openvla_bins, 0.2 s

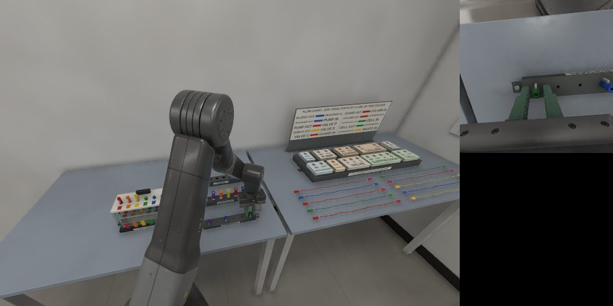R 90 266 776, 0 83 56, -98 12 -17, 22. Base. Camera 691, 0 -83 -56

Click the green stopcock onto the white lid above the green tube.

128 128 128 128 128 128 0 128 128 128
